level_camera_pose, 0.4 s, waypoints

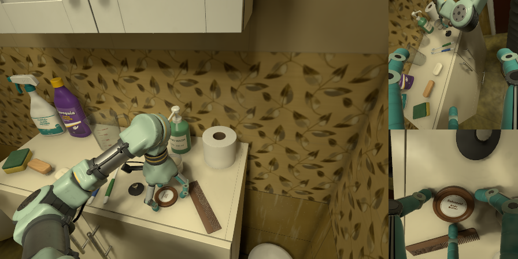R -126 546 422, 0 100 0, 52 0 86, 79, tips 0 -47 147, 41 23 147, -41 23 147. L -609 309 277, 75 58 32, 33 9 -94, 142, tips 0 82 147, 71 -41 147, -71 -41 147. Camera 1421, -5 60 80, 100 8 0
R469637356500600500552500586079t500500500i500500500m500500500 L348577319575558532533509406142t500500500i500500500m500500500

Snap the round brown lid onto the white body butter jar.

R469637355500600500552500585070t500505500i496498500m504498500
